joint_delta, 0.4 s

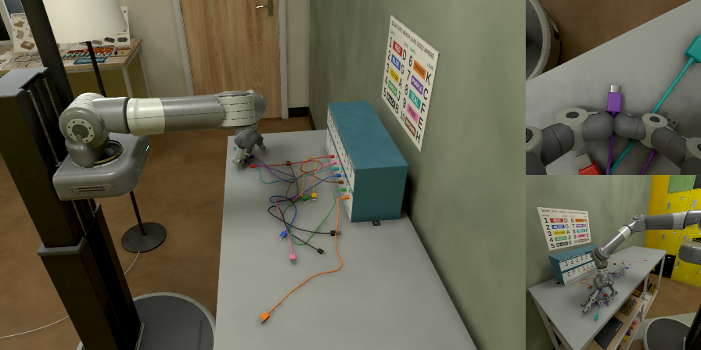R joints 3 89 68 92 124 -71 -139, 435 424 5, -21 15 -97, 48 88 3, 0, tips 0 -11 158, 30 121 160, 0 10 161, -30 124 158. Torso joints 890. Base. Camera 510 -1015 893, 0 83 -55, 100 -4 -5

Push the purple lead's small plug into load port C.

R500488506502520486502500t500511494i500497502m500482490r500496504 B500500500
